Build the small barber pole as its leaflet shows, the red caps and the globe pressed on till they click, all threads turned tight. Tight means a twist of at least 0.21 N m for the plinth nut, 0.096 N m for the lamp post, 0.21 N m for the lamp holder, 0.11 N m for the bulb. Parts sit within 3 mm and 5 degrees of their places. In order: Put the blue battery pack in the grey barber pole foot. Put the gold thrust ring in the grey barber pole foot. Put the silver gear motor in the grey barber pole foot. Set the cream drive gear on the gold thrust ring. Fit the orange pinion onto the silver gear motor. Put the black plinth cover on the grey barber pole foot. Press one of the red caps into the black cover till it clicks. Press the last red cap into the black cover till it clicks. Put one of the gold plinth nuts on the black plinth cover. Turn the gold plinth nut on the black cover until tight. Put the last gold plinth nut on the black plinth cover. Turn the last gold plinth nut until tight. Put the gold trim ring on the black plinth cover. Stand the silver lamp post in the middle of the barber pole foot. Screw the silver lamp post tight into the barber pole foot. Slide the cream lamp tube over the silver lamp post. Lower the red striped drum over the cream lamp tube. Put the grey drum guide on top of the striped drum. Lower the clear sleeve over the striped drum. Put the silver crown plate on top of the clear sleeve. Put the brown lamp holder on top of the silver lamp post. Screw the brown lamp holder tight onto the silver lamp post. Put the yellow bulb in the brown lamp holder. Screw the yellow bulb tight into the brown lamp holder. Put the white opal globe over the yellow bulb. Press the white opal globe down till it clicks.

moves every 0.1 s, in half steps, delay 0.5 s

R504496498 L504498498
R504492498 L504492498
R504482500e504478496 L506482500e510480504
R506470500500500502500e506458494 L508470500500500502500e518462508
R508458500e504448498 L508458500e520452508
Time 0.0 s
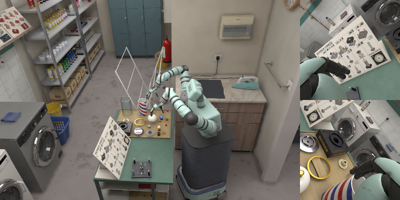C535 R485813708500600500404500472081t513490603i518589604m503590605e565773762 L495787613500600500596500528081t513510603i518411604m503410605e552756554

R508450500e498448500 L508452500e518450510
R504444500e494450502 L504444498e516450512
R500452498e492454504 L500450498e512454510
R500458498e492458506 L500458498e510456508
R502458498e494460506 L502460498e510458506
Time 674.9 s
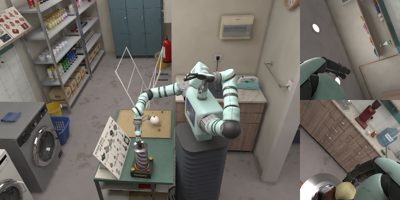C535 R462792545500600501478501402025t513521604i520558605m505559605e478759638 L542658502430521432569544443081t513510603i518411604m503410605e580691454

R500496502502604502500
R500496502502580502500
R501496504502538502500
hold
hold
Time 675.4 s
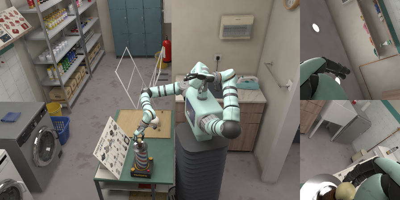C535 R462792545501600499407501464025t513521604i520558605m505558604e476751631 L542658502430521432569544443081t513510603i518411604m503410605e580691454

R501496504500500500500t501510498i499495499m501496499
Rt501512497
Rt500506499i500497500m500498500
Rt500501500i500499500m499500500
Rt500499500i500501500m499501500
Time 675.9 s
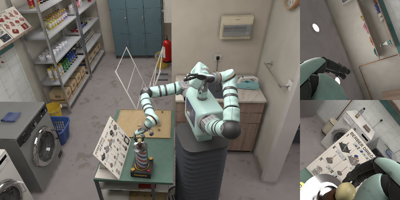C535 R462792545500600500400500509025t512520604i520558605m505558604e476742617 L542659502430521432569544443081t513510603i518411604m503410605e580691454

Rt500498500i500502500m500502500
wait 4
R503496504500498500500
R503496504500494500500
R502498502500470500500
R503498504500432498500i500501500
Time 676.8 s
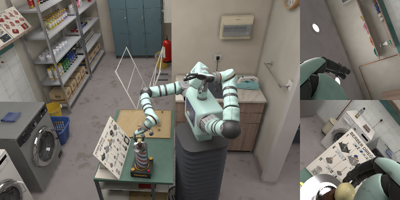C535 R462792545500600500400500509030t513517604i521560605m505561605e476742617 L541659502430521432569544443081t513510603i518411604m503410605e580691454

R501498506500406498500t500499500m500501500
R499498506498396500500
R501498504498394500500
R501496504498396500500i500501500
R500496502498396498500
R502498500498396498500
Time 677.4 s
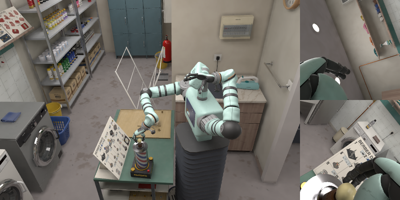C535 R462792544501600501402501483030t513518604i521560605m505561605e476747623 L542659501430521432569544443081t513510603i518411604m503410605e580691454

R500498500498396498500e503522485
R500496500498396498500
R502496502500396498500
R502496502500396500500
R502496500500396500500
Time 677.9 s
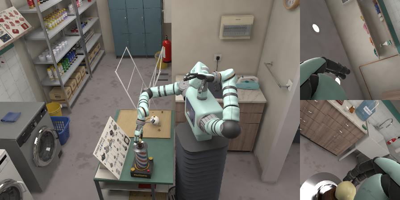C535 R462792545500600501460501408032t512517604i521562605m505562605e477757639 L541658502430521432569544443081t513510603i518411604m503410605e580691454

R504496499500394500500
R504496501500418500500
R502496502500462502500
R503496504502490502500
hold
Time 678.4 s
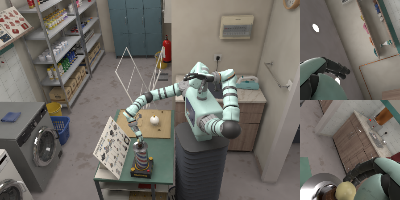C535 R462792545500600500555500416032t512517604i521562605m505562605e477759628 L541658502430521432569544443081t513510603i518411604m503410605e580691454

hold
Rt500505500i499495500m500495500
hold
R502498502500504500500i500495500
R502498502500506500500t500501500i500499500m501500500
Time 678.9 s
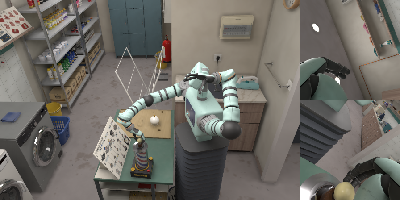C535 R462792545500600500591500460032t512517604i521562605m505562605e478754612 L542659501430521432569545443081t513510603i518411604m503410605e580691454

R500498502500508502500t500506499i500498499m500498499
R501498504500518500500t501511498i499495499m500496499
R503498504500552500500t501514497i499493499m500494498
R503498504500584500500i499494499m500494498
R501496504498598500500t502514496i499493498m500493498
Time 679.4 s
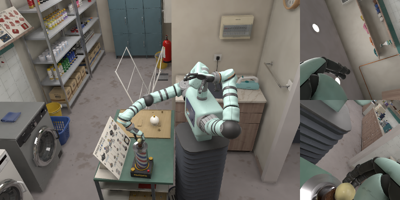C535 R462792545500600500591500458027t513519605i520558606m505559605e478754612 L541658502430521432569544443081t513510603i518411604m503410605e580691454

R501496504498602500500
R503498504498604500500t502514497i499492498e505506571
R502498502498604500500
R502496502498602500500
R503498504498602500500e497478513
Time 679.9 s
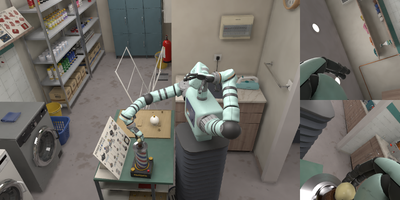C535 R462792545500600501569501427025t512520604i520557606m505558605e477757623 L541659502430521432569544443081t513510603i518411604m503410605e580691454

R501498504498602500500
R502496502500604502500
R502496502500604502500
R500498502500604502500
R500498502502602502500
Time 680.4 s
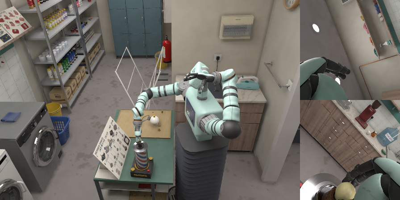C535 R462792545500600501478501402024t512521604i521557605m506558605e477756639 L542658502430521432569544443081t513510603i518411604m503410605e580691454

R500496502502596502500
R501496504503560504500
R501496504503522504500
hold
R501496504500500500500
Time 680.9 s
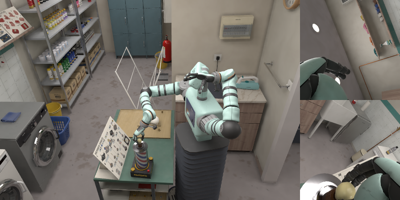C535 R462792545501600500407501464024t512521604i521558605m506558605e475748629 L541658502430521432569544443081t513510603i518411604m503410605e580691454

R501496504t502511498i499494499m500495499
Rt501504499i500498499m500498499
Rt499500500i500501500m500501500
Rt499499500m500502500
Rt500499500i500502500m500502500
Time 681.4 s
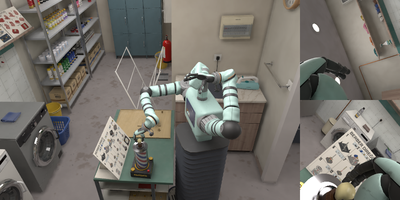C535 R462792545499600500400499509024t512521605i521557605m506558605e476740617 L542659502430521432569544443081t513510603i518411604m503410605e580691455

Rt500498500i500503500m500503500
Rt500497500i500503500m500503500
Rm500502500
hold
Ri499501500
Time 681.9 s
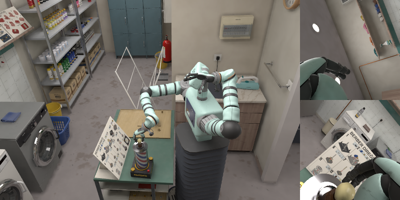C535 R462792545500600500400500509028t512518605i521559605m506559606e476740617 L542658502430521432569544443081t513510603i518411604m503410605e580691454

Rt501500500
R503498504500496500500
R503498504500486500500
R503496504500452500500t500501500
R501496504500416498500
R501498506500398498500
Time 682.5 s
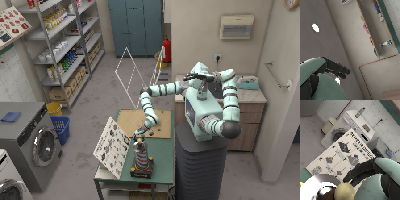C535 R462792545500600500400500509034t512516605i521562605m506562606e476740617 L541659502430521432569544443081t513510603i518411604m503410605e580691454

R501498506498394500500
R501498504498394500500
R500498502498396500500
R500496500498396498500e509528523
R500496500498396498500
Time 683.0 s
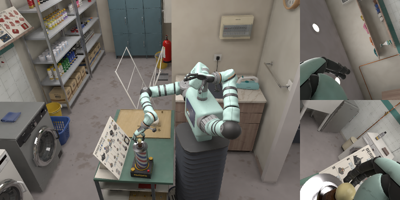C535 R462792545501600501407501465033t513516605i520562605m506562606e475746626 L542659502430521432569544443081t513510603i518411604m503410605e580691455

R500496500498396498500
R500498500500396498500
R502496500500396498500
R502496502500396498500
R502496502500396500500
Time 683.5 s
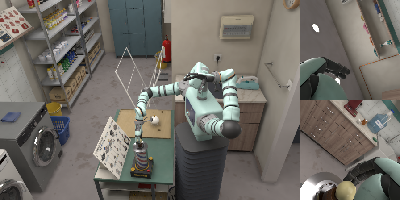C535 R462792545500600502479502402033t513517605i520562605m506562606e477756639 L542658502430521432569544443081t513510603i518411604m503410605e580691454

R504496501500402500500
R504496499500440500500
R502496502500480502500
hold
R501496506
